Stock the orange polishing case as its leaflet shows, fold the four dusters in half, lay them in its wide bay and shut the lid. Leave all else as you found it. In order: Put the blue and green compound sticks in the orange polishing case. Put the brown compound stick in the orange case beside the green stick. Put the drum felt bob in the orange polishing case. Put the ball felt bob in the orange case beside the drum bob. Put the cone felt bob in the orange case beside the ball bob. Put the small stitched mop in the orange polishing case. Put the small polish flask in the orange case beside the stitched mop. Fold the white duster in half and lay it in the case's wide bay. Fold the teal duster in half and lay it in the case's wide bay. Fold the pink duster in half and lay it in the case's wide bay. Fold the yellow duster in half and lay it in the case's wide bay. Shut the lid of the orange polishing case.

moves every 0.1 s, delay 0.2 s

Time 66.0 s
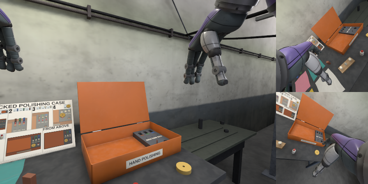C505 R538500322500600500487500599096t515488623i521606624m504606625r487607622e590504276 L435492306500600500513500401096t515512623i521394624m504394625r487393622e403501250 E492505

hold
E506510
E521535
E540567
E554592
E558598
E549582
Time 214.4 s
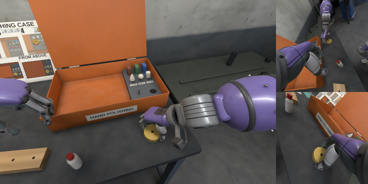C544 R515608308500600500424500565058t515508624i523581626m506582625r490540566e605536286 L441562288500600500413500451046t515484625i524422626m506423625r490460566e377531220 E488544

Rt501515499i500496499m500493499r500500497
Rt501519498i499492499m500491498
Rr500500497
Rt501518498i499490499m500490498r500500497
hold
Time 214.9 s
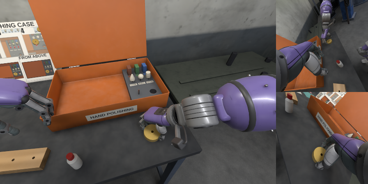C544 R515608308500600500424500565053t516512624i523580625m506580625r490540563e605536286 L441562288500600500413500451046t515484625i524422626m506423625r490460566e377531220 E488544

Rr500500497
Rr500501497
R500494500
R500484500t500517498r500501498
R500473500
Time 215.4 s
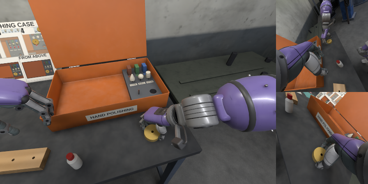C544 R515607308500600500424500565052t516513624i523579625m506579625r490541558e605536286 L441562288500600500413500451046t515484625i524422626m506423625r490460566e377531220 E488544

R501466500r500501498e503480497
R500463501
R499461503499500499500
R497463508
R496467515500501500500
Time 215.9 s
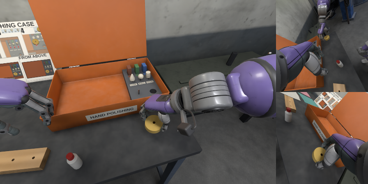C544 R515589309500600500424500565051t515513624i523579625m506579625r490543556e607526284 L441562288500600500413500451046t515484625i524422626m506423625r490460566e377531220 E488544

R494474522500502500500
R492479530500503500500e488486510
R490485535500503500500
R489490538500504500500
R489495539500505500500
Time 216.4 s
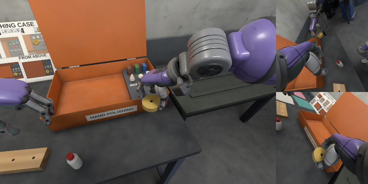C544 R511576323500600499426501568051t515513624i523579625m506579625r490543556e602519288 L441562288500600500413500451046t515484625i524422626m506423625r490460566e377531220 E488544

R489498540501505500500
R489502540501505500500e478497515
R489505539501505500500
R491508534501505500500
R493514527501504500500
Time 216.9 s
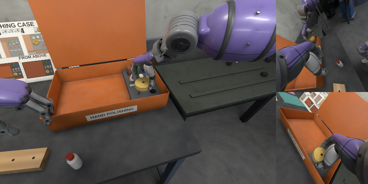C544 R505575344501600499433501574051t515513624i523579625m506579625r490543556e590518297 L441562288500600500413500451046t515484625i524422626m506423625r490460566e377531220 E488544

R495518519501503500500
R497520511
R499516504
R500508501
R500502500
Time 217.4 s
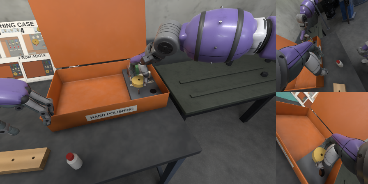C544 R503583353501600499436501577051t515513624i523579625m506579625r490543556e584523301 L441562288500600500413500451046t515484625i524422626m506423625r490460566e377531220 E488544

hold
hold
R500504500
R500508500
R499512500e498501501
R499514500
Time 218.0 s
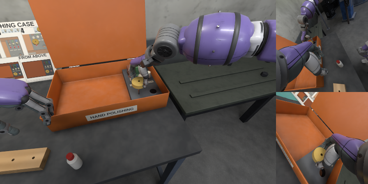C544 R503585353501600500436500577051t515513624i523579625m506579625r490543556e584524301 L441562288500600500413500451046t515484625i524422626m506423625r490460566e377531220 E488544

R499512500
R500511500
R500505500
hold
hold
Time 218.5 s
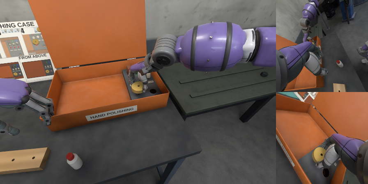C544 R502592353501600500436501577051t515513624i523579625m506579625r490543556e583526302 L441562288500600500413500451046t515484625i524422626m506423625r490460566e377531220 E488544

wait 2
R501501500
R501502501
R501503500
R500503500
R500503500t502517498r500501500
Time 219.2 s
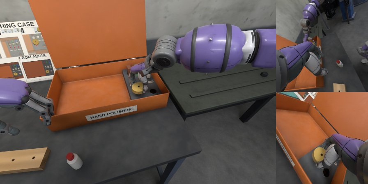C544 R502592353501600500436500577051t515513624i523579625m506579625r490543556e583526302 L441562288500600500413500451046t515484625i524422626m506423625r490460566e377531220 E488544

R500503500
R500504500
R500504500
R500503500
R500503500
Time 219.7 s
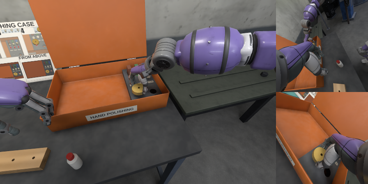C544 R502594353501600500436501577051t516513624i523579625m506579625r490543556e583527302 L441562288500600500413500451046t515484625i524422626m506423625r490460566e377531220 E488544

R500503500
R500503500
R500503500
R500503500
R500504500
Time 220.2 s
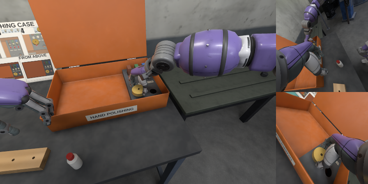C544 R502596353501600500436500577051t516513624i523579625m506579625r490543556e583528302 L441562288500600500413500451046t515484625i524422626m506423625r490460566e377531220 E488544

R500504500
R500503500
R500503500
R500503500t500517498i500492499m500492499
R500503500
